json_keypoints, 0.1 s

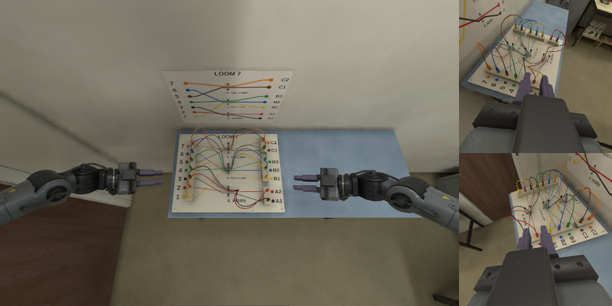R 358 -235 209, 15 85 -50, 98 -18 0, 22. L 376 245 211, 15 -85 -50, -98 -18 0, 22. Base. Head 0 69. Camera 216 0 859, 36 0 -93, 0 -100 0
{"right": {"points": [339.5, -336.9, 269.1, 337.2, -230.9, 209.1, 378.8, -238.3, 209.3]}, "left": {"points": [357.8, 347.1, 271.1, 355.3, 241.5, 210.5, 396.9, 248.9, 210.6]}, "base": [0.0, 0.0, 0.000], "head": [0.000, 1.200]}

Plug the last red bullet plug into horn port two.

{"right": {"points": [340.7, -338.2, 274.7, 338.2, -232.0, 215.1, 379.9, -239.3, 215.3]}, "left": {"points": [359.2, 348.4, 275.8, 356.3, 242.6, 215.5, 398.0, 249.8, 215.6]}, "base": [0.1, -0.3, 0.000], "head": [0.002, 1.200]}
